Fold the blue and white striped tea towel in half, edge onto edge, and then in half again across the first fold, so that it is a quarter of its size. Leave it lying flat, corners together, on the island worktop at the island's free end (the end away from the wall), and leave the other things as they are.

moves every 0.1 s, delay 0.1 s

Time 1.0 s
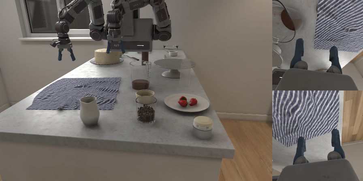C521 R396560537500600500401500514072e439466559 L472547518500600500401500514072e526475536

hold
R500498500 L500498500
R500494500e500494500 L500494500e500494500
R500487500e500487500 L500487500e500487500
R500480500e500479499 L500480500e500479500
R500473500e500474501 L500473500e500474501
R500467500e502471503 L500467500e500471503
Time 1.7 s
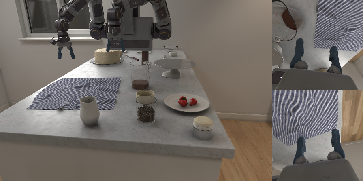C521 R396556537500600500401500514072e439463559 L472543518500600500401500514072e526471536

R500468500e501471503 L500468500e500471502
R500471500e500472501 L500471500e500472501
R500472500e500473500 L500472500e500473500
R500474500e500473499 L500474500e500473500
R500473500e500473499 L500473500e500473500
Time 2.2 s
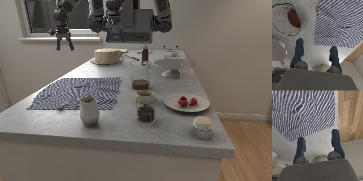C521 R396544537500600500401500514072e439451560 L472530518500600500401500514072e527459536

R500474500e499473499 L500474500e500473500
R500473500e499473500 L500473500e500473500
R500474500e499473500 L500474500e500474500
R500473500e500473500 L500473500e500474500
R500473500e500473500 L500473500e500473500
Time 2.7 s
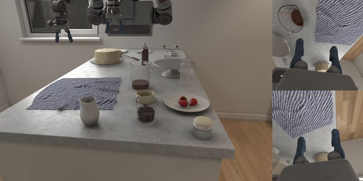C521 R396532537500600500401500514072e439440560 L472519518500600500401500514072e527448536

R500473500e500473499 L500473500e500473500
R500473500e500473499 L500474500e500473500
R500475500e499474499 L500475500e500474499
R500478500e498475497 L500478500e500476498
R500484500e497480496 L500484500e499481497
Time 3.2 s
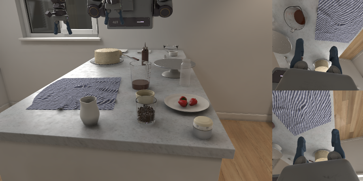C521 R396521537500600500401500514072e440428560 L472508518500600500401500514072e527436536

L500491500
hold
hold
hold
B500497501
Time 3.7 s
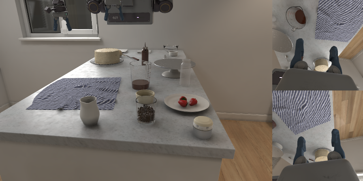C521 R396517537500600500401500514072e439423559 L472504518500600500401500514072e526432535

B501489502
B503477505
B504465508
B505454511
B506445512
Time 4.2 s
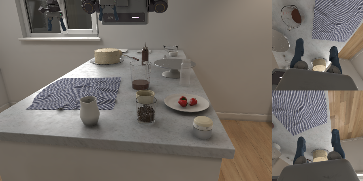C521 R386517536500600500401500513072e431423559 L462504518500600500401500513072e519432536

B507438514
B508434515
B508432516
B508433515
B507435515
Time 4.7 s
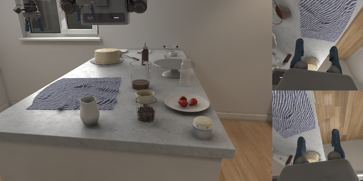C521 R356517531500600500400500507072e401423556 L433504517500600500400500508072e490432538

B507440514
B506447512
B505457510
B504468507
B502480505
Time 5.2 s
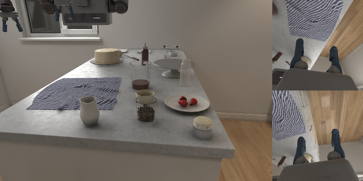C521 R331517526500600500400500503072e373423552 L408504515500600500400500503072e462432539

B501491502
hold
hold
hold
hold
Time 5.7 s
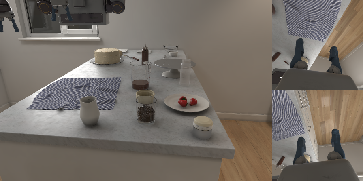C521 R328517525500600500400500503072e368423552 L405504514500600500400500503072e458432539

hold
R505503498500498500468 L507503499500498500468
R511506495500494500500 L515508497500494500500
R521512490500489500500 L530515494500488500500
R530517486500483500500 L543522492500484500500
R536522484500480500500 L552527491500480500500
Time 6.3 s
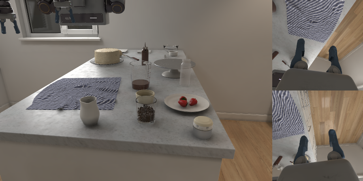C521 R332519523500600500400500495053e369424551 L411507513500600500400500494063e461432537

R538524483500477500500e510508491 L555530490500478500500
R537524484500477500500e501505493 L553531491500477500500
R536524484500476499500e494503493 L551531491500476500500
R534524484500477499500e492504491 L549531492500476499500
R532524485499476499500e492507488 L546531492500476499500
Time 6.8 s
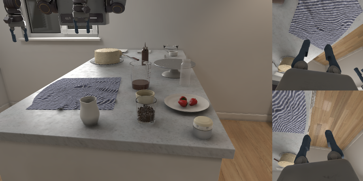C521 R347530516500600501407500463040e373427546 L433520509499600500407499463040e480437531

R530524486499477500500e495509487 L543532493500477499500
R528524487499476500500e496511485 L540531493500477500500
R526524488500477500500e500514484 L538531493500477500500
R524524489500477500500e501515483 L535531494500477500500
R522524490500477500500e501516483 L532531494500476500500
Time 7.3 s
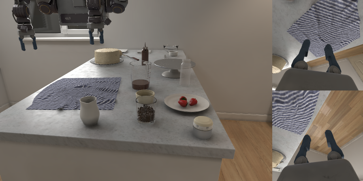C521 R359540510500600501425500434040e371431540 L451533506500600500425500434040e493445529

R520524491499476500500e503517483 L529531495500476500500
R518524492499476500500e502518484 L525531495500476500500
R516524493500476500500e501518484 L523531496500477499500
R513524494500477500500e501519485 L520531497500477499500
R511524495500477500500e500519485 L517531497499477499500
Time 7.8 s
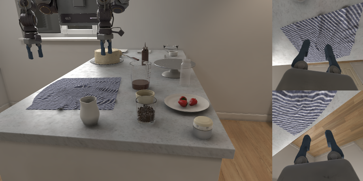C521 R367550506500600500452500412040e371439533 L462546504500600501452501412040e500454527

R510524496500477499500e499520486 L514531498499477500500
R508524497500477500500e500520487 L511531498499477500500
R506524497499477500500 L509530498500477500500
R504522498499479500500e501519489 L506528499500478500500
R502518499500483500500e498515491 L503523499500483500500
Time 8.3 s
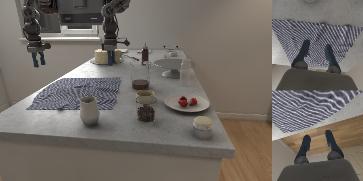C521 R371560505500600500484500401040e372447527 L467559502500600501484501401040e503463525

R501512499500488500500e495510493 L502516500499488500500
R500507500500493500500 L501509500
hold
L500501500500499500500
hold
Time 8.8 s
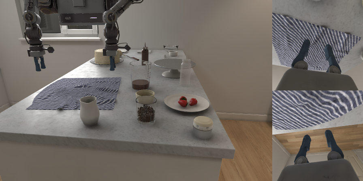C521 R371565504500600500498500400040e371451525 L468565503500600500498500400040e503468523

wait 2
R501507499 L500507499
R501516499 L500516499
R501533498 L501532499
R501546498 L502546500
R501555498 L502555500
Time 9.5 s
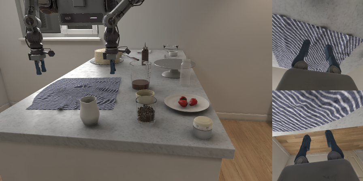C521 R371571504500600500498500400040e371456523 L468571502500600500498500400040e502471522

R501557498500499500500 L501558500499499501500
R500551499 L501551500
R500542500 L500542501
R500528500499500500500 L500528500
R500517500 L500517500500500500500
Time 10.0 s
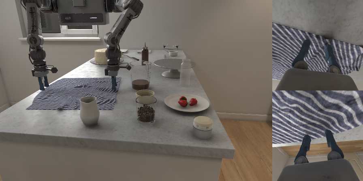C521 R372592503500600501499501400040e371477518 L469592502500600500499500400040e496486519

hold
hold
hold
hold
R500503499500500500490 L501503500500500500490
R499503498500500500490 L501503499500500500490
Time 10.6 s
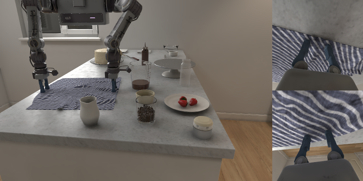C521 R372595503500600500499500400040e371480518 L469595502500600500499500400040e495489519

R499503498500500500490 L501503499500500500490
R499503499500500500490 L501503498
R499503499500500500490 L501504499500500500490
R499503499500500500490 L501504499500500500490
R499503499500500500490 L501504499500500499490
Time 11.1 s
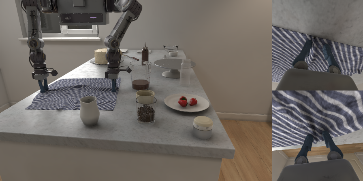C521 R371595502500600500499500400022e370480518 L469595501499600500499500400028e495489519

R499503499500500500490 L501504499500500499490
R499503499500500500492 L501504499500500500490
R499502499500500500495 L501503499500500500492
R499497500 L501498500500500500495
R499489500 L500490500
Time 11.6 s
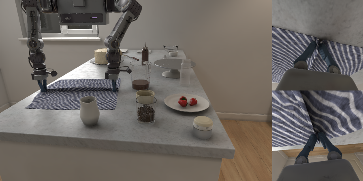C521 R371595501500600500499500400003e370481518 L469595500500600500499500400006e495490519

R500472499 L500473499
R500455498 L500456498e514468503
R501443497e501466503 L501443497e517460506
R501438496e499443512 L501437496e517458509
R501435494 L500434493
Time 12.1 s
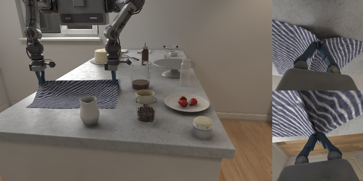C521 R371581501500600499499499400002e371469519 L469581500500600499499499400003e499481520

R501434490 L501434490
R501435486 L501435486
R502437482 L502437482
R503439475 L503439475
R504443468 L504443468
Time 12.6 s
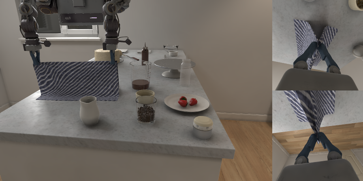C521 R372553496500600499499499400002e370447527 L470554494500600499499499400003e503463525

R505449459 L504448460
R505455452 L505455452
R506465446 L505464445
R506473442 L507474442
R506483443 L506483443500500500500
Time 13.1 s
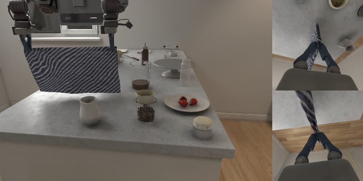C521 R374534477500600500499500400002e369442530 L472534476500600500499500400003e495454524

R505489447 L506490448
R504495460 L504495459
R503498473 L502498472
R502500485 L501499485
hold
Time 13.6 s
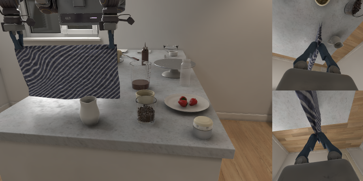C521 R375530459500600500499500400002e368456523 L474530458499600501499501400003e476462517

hold
hold
hold
R500500500
hold
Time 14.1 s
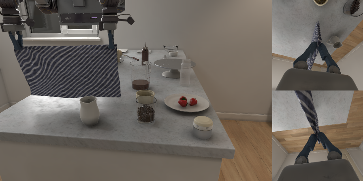C521 R376530458500600500499500400002e368458522 L474530457500600500499500400003e474464517

hold
hold
hold
hold
hold
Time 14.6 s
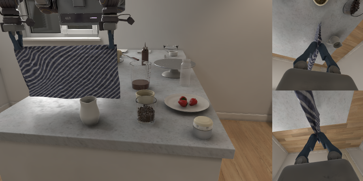C521 R376530458500600500499500400002e368458522 L474530457500600500499500400003e474464517

hold
hold
hold
hold
hold
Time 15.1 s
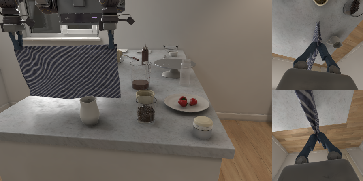C521 R376530458500600500499500400002e368458522 L474530457500600500499500400003e474464517

hold
hold
hold
hold
hold
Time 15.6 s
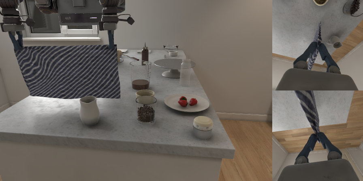C521 R376530458500600500499500400002e368458522 L474530457500600500499500400003e474464517

hold
hold
hold
hold
R500506505 L500506505
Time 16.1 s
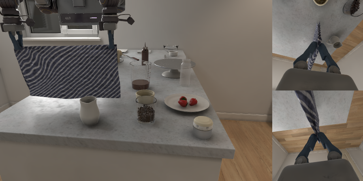C521 R376530458500600500499500400002e368458522 L474530457500600500499500400003e474464517

R500513512 L500514512
R500523526 L501524526
R500529540 L501530539
R500531552 L500530551
R500529560 L499527559
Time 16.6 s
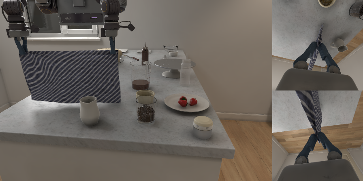C521 R376538467500600499499499400002e369454524 L474539466500600500499500400003e483461518

R500526564e505476515 L499525564
R500525566 L500524565
R500526565 L500526565
R500528564 L500528564
R501534560e501504498 L500535560501500500500
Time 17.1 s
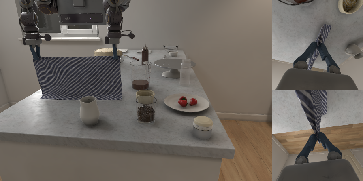C521 R376550493500600499499499400002e372444529 L474549492500600499499499400003e504461526

R500541556e497515490 L501541557
R500546552e498526484 L501546553
R500548550e503533482 L501548551
R501548549e498540480 L500549550
R500549549e498546480 L500550549
